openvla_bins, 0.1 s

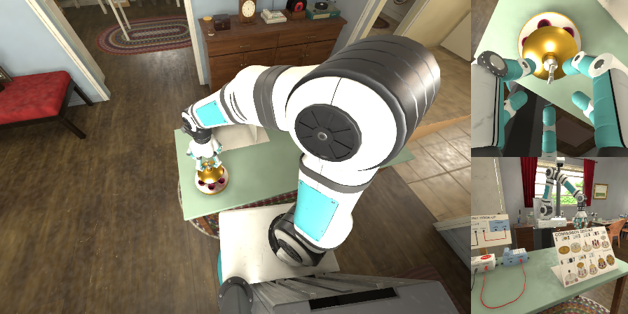R -117 8 723, -3 49 87, 100 4 1, 62, tips 0 -39 147, 37 -12 146, 23 31 146, -23 31 146, -37 -12 146. Base. Camera 836, 0 -53 -85

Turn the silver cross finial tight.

131 134 113 132 123 125 104 128 128 128 128 128 128 128 128 128 128 128 128 128 128 128 128 128 128
